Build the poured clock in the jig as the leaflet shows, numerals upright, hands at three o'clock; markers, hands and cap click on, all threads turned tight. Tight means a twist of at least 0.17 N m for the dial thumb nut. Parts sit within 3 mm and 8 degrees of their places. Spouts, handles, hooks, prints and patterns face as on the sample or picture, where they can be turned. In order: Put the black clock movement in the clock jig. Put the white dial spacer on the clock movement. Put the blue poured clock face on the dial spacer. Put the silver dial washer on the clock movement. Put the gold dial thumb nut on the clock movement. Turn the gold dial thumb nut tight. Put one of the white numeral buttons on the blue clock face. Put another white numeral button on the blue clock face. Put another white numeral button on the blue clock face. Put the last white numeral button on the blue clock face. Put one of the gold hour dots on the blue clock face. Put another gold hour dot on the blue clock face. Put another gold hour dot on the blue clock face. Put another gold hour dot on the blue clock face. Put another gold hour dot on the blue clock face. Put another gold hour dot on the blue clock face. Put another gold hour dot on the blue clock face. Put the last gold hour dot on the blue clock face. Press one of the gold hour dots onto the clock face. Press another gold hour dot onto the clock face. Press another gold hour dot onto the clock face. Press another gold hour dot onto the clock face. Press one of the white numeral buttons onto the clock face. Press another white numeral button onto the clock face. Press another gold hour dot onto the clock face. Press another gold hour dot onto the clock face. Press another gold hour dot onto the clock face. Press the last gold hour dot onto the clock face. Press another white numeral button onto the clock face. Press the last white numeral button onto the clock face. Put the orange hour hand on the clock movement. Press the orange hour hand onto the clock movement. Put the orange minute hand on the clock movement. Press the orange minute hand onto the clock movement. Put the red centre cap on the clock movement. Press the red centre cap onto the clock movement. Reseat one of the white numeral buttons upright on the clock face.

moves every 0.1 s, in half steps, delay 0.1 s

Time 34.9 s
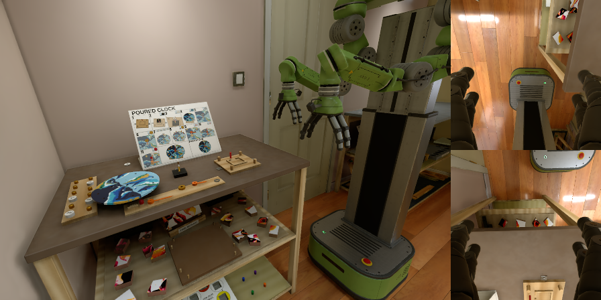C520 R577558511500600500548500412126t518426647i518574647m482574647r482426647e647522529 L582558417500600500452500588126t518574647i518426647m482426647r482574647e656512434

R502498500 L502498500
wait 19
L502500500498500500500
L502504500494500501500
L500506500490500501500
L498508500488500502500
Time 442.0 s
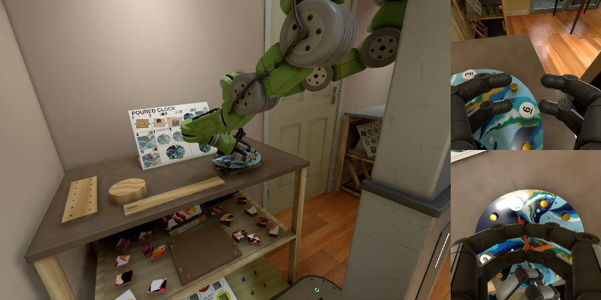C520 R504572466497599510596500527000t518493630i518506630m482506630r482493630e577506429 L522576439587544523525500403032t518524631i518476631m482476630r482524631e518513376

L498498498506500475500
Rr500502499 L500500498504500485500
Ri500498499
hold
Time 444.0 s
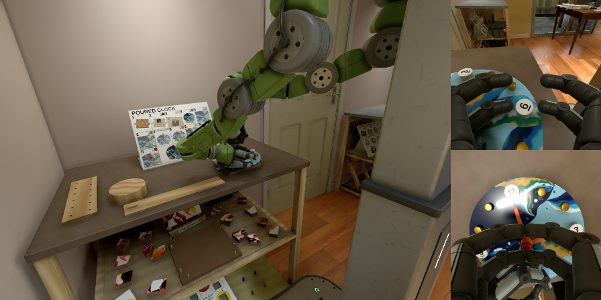C520 R506573462497599510596500527000t518493630i518506630m482506630r482493630e580507427 L523580438592529526528500404030t518523631i518477631m482477630r482523631e511515381

hold
hold
Lt500498500i500503500m500503500r500497500
Lt500496500i500505500m500505500r500495500
Lt500496500i500505500r500495500
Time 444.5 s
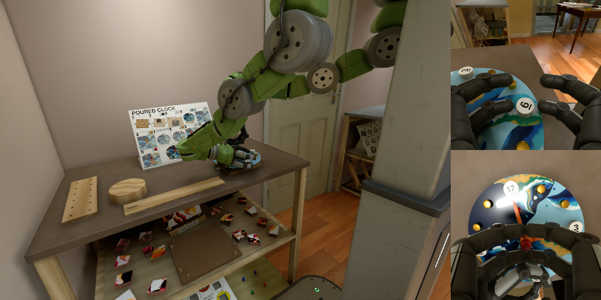C520 R507573462497599510596500527000t518493630i518506630m482506630r482493630e580508426 L522581438592530527528500404028t518522631i518478631m482478630r482522631e511515380

Rm500499499 Lt500496500i500505500m500505500r500495500
Lt500497500i500505500m500505500r500495500
Lt500497500m500505500r500495500
Lt500497500m500499500r500500499
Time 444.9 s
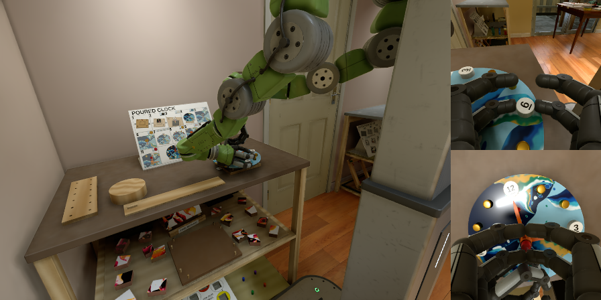C520 R507573461497599510596500527000t518493630i518506630m482507630r482493630e580508426 L522581438592530527528500404018t518518631i518484631m482482631r482518631e511515380

Lt500499500m500501499r500499499
Lt500497498i500507497m500509496r500491496
Lt500492494i500516490m500518490r500482490
Rm500498499 Lt500487491i500522485m500525484r500475484
Lt500490493i500516489m500523485r500477485
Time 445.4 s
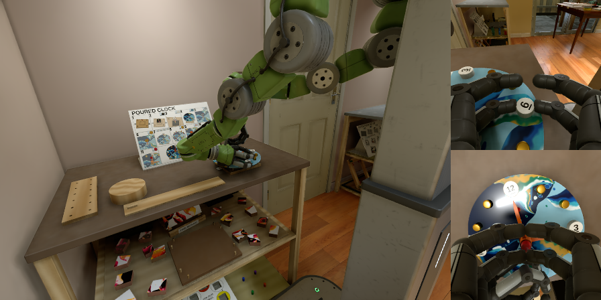C520 R507573462497599510596500527000t518493630i518506630m482507630r482493630e580508426 L523581438592530527528500404006t518513629i518491628m482483630r482516630e511515380

Lt500504505i500489507m500503501r500498501
Lt500505505
hold
Lm500504499r500496499
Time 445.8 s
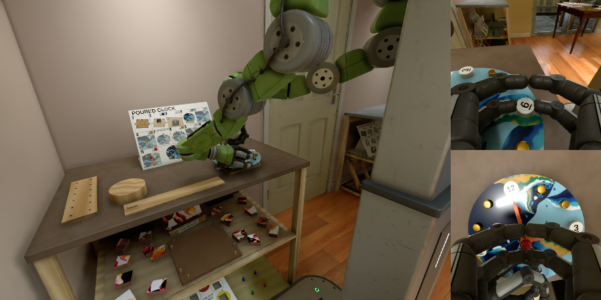C520 R507573461497599510596500527000t518493630i518506630m482507630r482493630e580508426 L522581438592530527528500404004t518512629i518492628m482483631r482517631e511515380

Lm500505499r500495499
Li500499500m500506499
Rm500497499 Lm500506498r500494498
R504502499 Lm500507498
R503508495 Lm500507497r500493497
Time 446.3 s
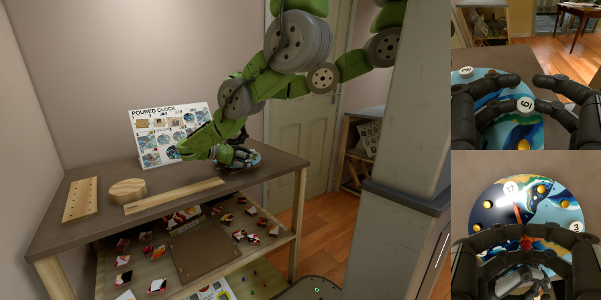C520 R507573461497599510596500527000t518493630i518506630m482507630r482493630e580508426 L522581439592530527528500404012t518514630i518486631m482483632r482517632e511515380

R503514495 Lm500508497r500492497
R504518497 Lr500492496
R504522497 Lm500509496r500491496
R506526499
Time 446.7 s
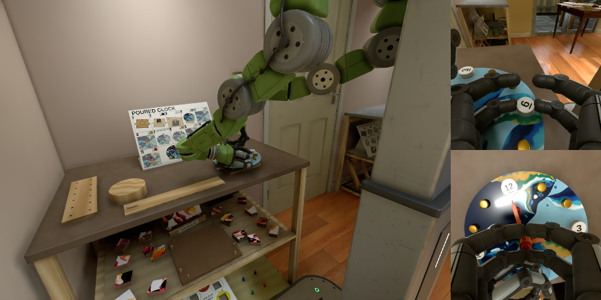C520 R507576461497599510596500527000t518493630i518506630m482506630r482493630e581509426 L522581439592530527528500404013t518514630i518486631m482483632r482517632e511515380

R510536499m500498500 Lm500510496r500491496
R510544499 L502502500500500498500m500510495r500490495
R512550498 L502502500m500511495
R514554498 L502500500r500490495
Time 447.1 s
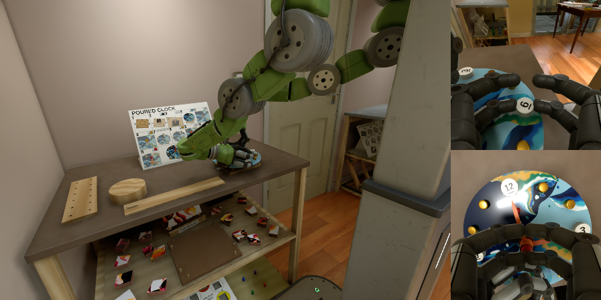C520 R507578461495599510596502527000t518493630i518506630m482507626r482494626e580509427 L523580438592530527528500404013t518514630i518486631m482483632r482516632e510515381

R514554498 L502496500m500512494r500490495
Rm500496506 L502492502m500513494
Rm500495506r500503506 L502488502m500514494
L500486502m500515493
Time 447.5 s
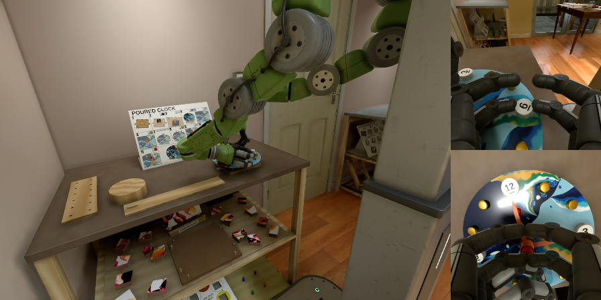C520 R506578461495600508596503527000t518493630i518506630m482509623r482494623e580509427 L523580438592529527528500404013t518514630i518486631m482482632r482515631e511515381

L500490500r500491495
L498494502r500496498
L497494505m500495502r500504502
Lm500492504r500506503
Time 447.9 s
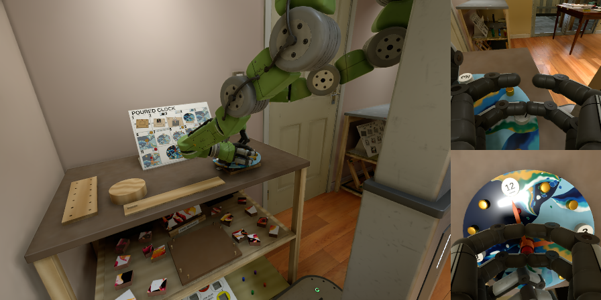C520 R507578461495600509596503527000t518493630i518506630m482508623r482493623e580509427 L524577438592529527528500404013t518514630i518486631m482494626r482507627e512514380

Lr500506503
hold
hold
hold
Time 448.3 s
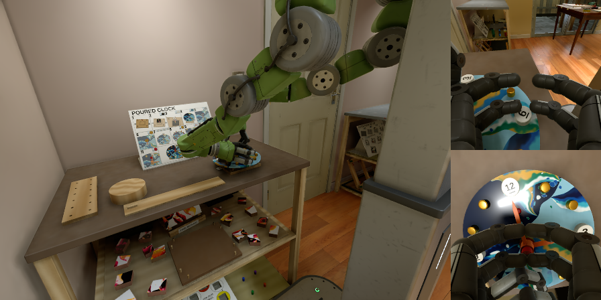C520 R506578461495600508596503527000t518493630i518506630m482508623r482493623e580509427 L523577438592529527528500404012t518514630i518486631m482487630r482513630e512514380

hold
L495502505
L491504507
hold
hold
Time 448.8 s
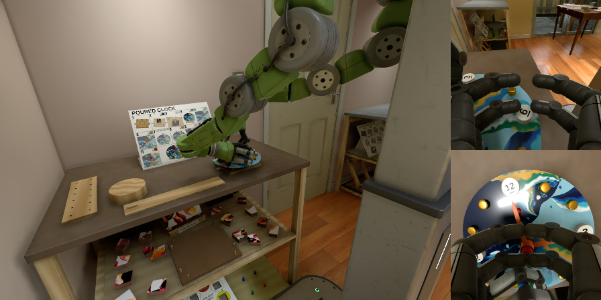C520 R506578461495600508596503527000t518493630i518506630m482508623r482493623e580509427 L523577438592529527528500404013t518514630i518486631m482487630r482514630e511514380

hold
Lt500503500i500496500m500496500r500504500
Lt500508501i500492500m500491501r500509501
Lt500508500i500492500m500491500r500508500
Lm500494500
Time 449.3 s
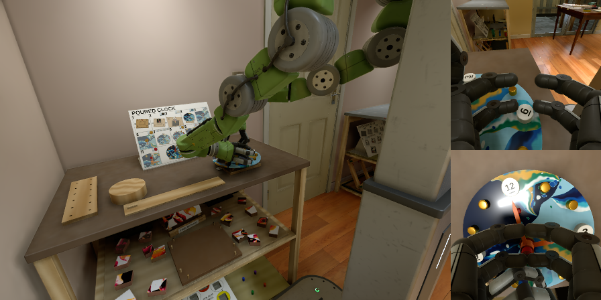C520 R506578461495600508596503527000t518493630i518506630m482508623r482493623e580509427 L523577438592529527528500404022t518519631i518481631m482482631r482519631e511514380

hold
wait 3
L496504503
L494512503
L492518503
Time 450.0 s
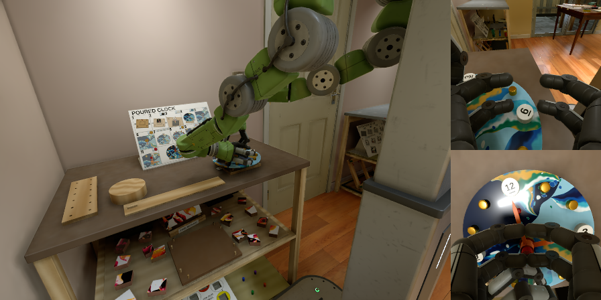C520 R506578461495600508596503527000t518493630i518506630m482508623r482493623e580509427 L523577438592529527528500404029t518523630i518477631m482478631r482522630e511514380

L492518503
L494516503
L496510503
hold
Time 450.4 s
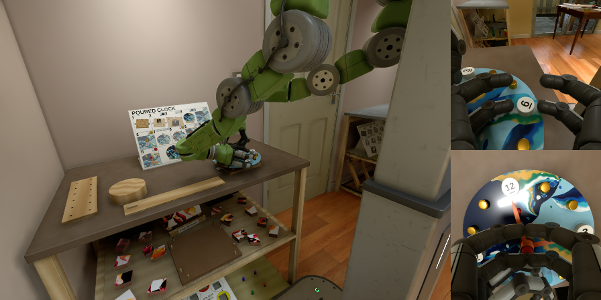C520 R506578461495600508596503527000t518493630i518506630m482508623r482493623e580509427 L522580438592529527528500404029t518523630i518477631m482478631r482522630e509515382

hold
Lt500495500i500504500m500504500r500496500
Lt500493500i500505500m500505500r500495500
Li500505500
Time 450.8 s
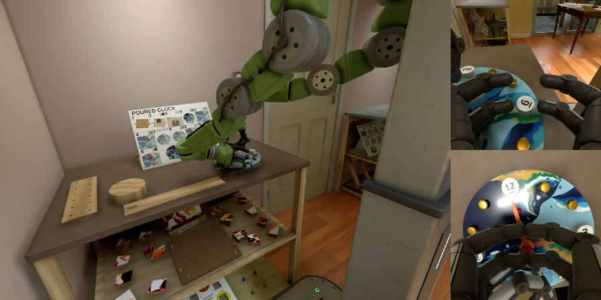C520 R506578461495600509596503527000t518493630i518506630m482508623r482493623e580509427 L522581438592529527528500404028t518522630i518478631m482478630r482522630e509515382

Li500505500m500505500r500495500
Li500505500m500505500r500495500
Lt500498500i500505500m500501500r500499500
Li500505500r500501500
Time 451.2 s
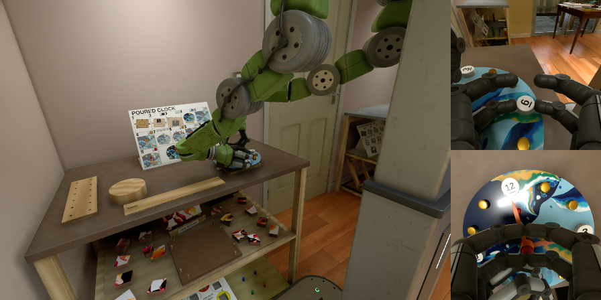C520 R506578461495600509596503527000t518493630i518506630m482508623r482493623e580509427 L522581438592529527528500404016t518516630i518484631m482482631r482518631e509515382

Lt500497500i500505499m500500499
Lt500497501i500505500
Lt500497500i500505500
Lt500497500i500505500
